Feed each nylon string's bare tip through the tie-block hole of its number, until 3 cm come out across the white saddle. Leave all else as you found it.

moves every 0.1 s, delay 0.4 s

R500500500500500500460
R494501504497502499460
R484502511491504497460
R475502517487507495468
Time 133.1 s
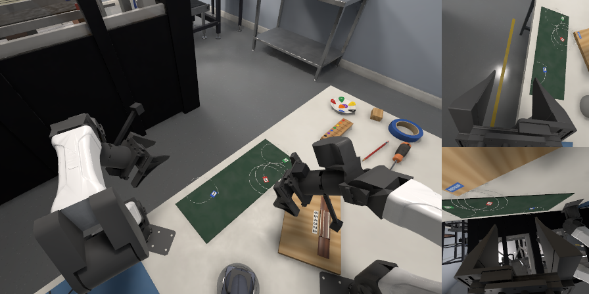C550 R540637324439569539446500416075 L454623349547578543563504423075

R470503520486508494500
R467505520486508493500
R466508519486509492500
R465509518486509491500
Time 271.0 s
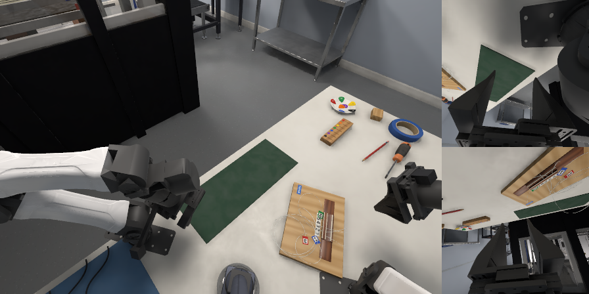C550 R599626311463576554418500443045 L474642307529591529419508558075

hold
hold
hold
hold
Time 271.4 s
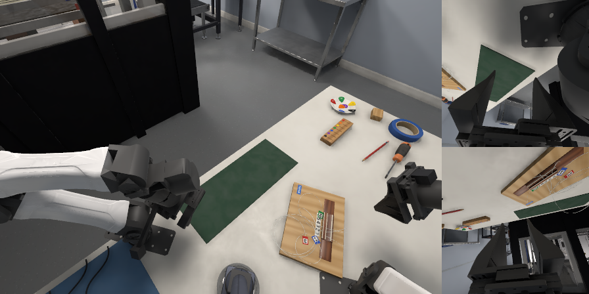C550 R599626311463576554418500443045 L474642307529591529419508558075

hold
hold
hold
hold
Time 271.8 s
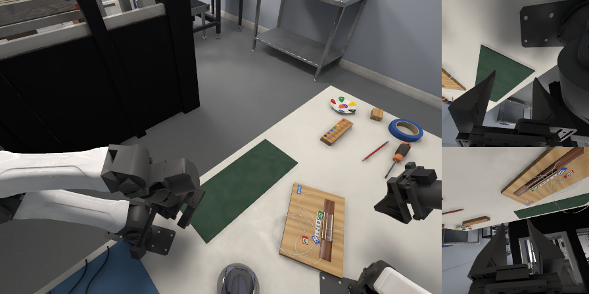C550 R599626311463576554418500443045 L474642307529591529419508558075

done
